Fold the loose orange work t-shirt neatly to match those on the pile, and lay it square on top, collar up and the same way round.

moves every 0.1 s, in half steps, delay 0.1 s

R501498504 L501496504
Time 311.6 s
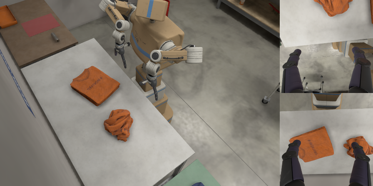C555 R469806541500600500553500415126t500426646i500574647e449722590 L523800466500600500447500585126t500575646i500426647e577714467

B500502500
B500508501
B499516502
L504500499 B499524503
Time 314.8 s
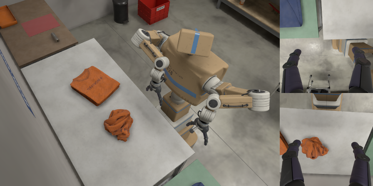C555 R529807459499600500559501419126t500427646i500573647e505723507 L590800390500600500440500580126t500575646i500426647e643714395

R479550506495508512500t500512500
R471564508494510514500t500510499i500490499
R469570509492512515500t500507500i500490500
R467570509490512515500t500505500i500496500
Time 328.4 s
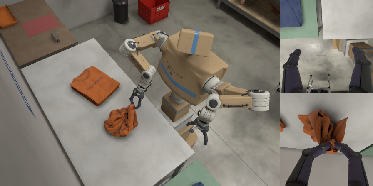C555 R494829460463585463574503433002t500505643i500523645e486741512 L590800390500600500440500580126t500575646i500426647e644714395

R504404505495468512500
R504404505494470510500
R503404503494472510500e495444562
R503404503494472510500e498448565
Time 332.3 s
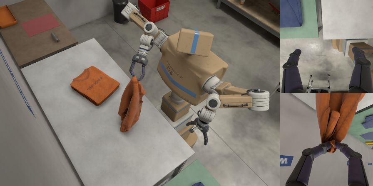C555 R496753459468557424595516472001t500506642i500524645e490710557 L590800390500600500440500580126t500575646i500426647e644714395

R502410501481498507500
R502408501479498508500
R504410501480496510500
R504410499480496510500
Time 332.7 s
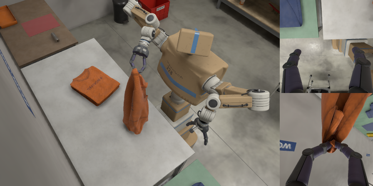C555 R496735458467544417594518472001t500506642i500524645e492709561 L590800390500600500440500580126t500575646i500426647e644714395

R504408499479496508500e513492517
R502412501479498508500
R504412501480498510500
R504408501480496510500
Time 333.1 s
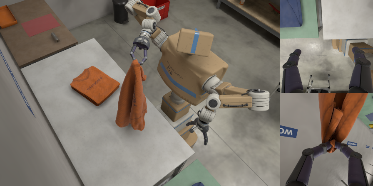C555 R497713457466529410594520471001t500506642i500524645e495707565 L590800390500600500440500580126t500575646i500426647e644714395

R504412499482496509500
R502412499480496510500
R504412501480496510500e512492505
R503426503483498507500
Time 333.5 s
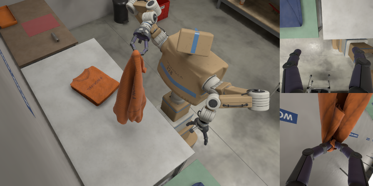C555 R497697456467516407593522471001t500506642i500524645e497705565 L590800390500600500440500580126t500575646i500426647e644714395

R503448503487498506500t500523482
R502472501
R501488502
hold
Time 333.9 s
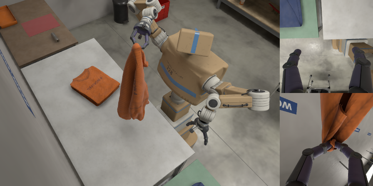C555 R498690456468511406593523471001t500506642i500524645e498705565 L590800390500600500440500580126t500575646i500426647e644714395

hold
hold
hold
R502498506
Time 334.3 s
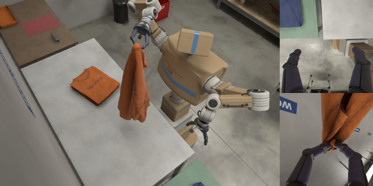C555 R498690456468510406593523471001t500506642i500524645e498705565 L590800390500600500440500580126t500575646i500426647e644714395

hold
hold
hold
hold
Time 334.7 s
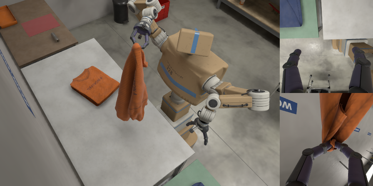C555 R498690456468510406593523471001t500506642i500524645e498705566 L590800390500600500440500580126t500575646i500426647e644714395

hold
hold
hold
hold
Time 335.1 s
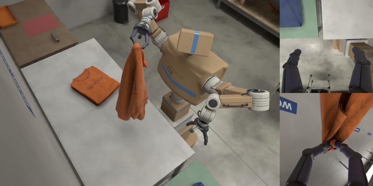C555 R498690456468510406593523471001t500506642i500524645e498705566 L590800390500600500440500580126t500575646i500426647e644714395

hold
hold
hold
hold
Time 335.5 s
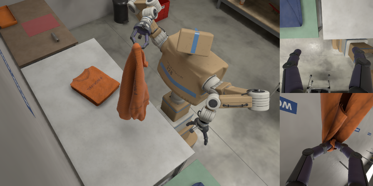C555 R498690456468510406593523471001t500506642i500524645e498705566 L590800390500600500440500580126t500575646i500426647e644714395

hold
hold
hold
hold
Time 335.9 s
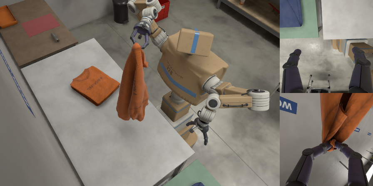C555 R498690456468510406593523471001t500506642i500524645e498705566 L590800390500600500440500580126t500575646i500426647e644714395

hold
hold
hold
hold
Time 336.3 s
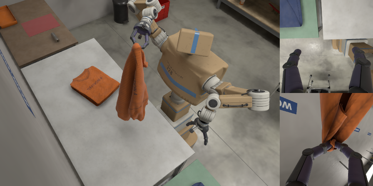C555 R498690456468510406593523471001t500506642i500524645e498705566 L590800390500600500440500580126t500575646i500426647e644714395

hold
hold
hold
hold
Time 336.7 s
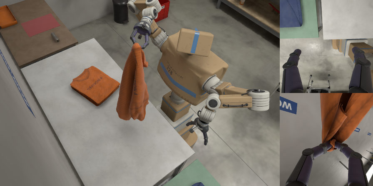C555 R498690456468510406593523471001t500506642i500524645e498705566 L590800390500600500440500580126t500575646i500426647e644714395

hold
hold
hold
hold
hold
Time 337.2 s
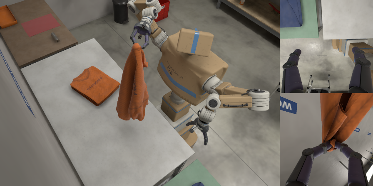C555 R498690456468510406593523471001t500506642i500524645e498705566 L590800390500600500440500580126t500575646i500426647e644714395

hold
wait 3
L501500504501498502500
L498506507506490507500
L491514513514478513500e518518491
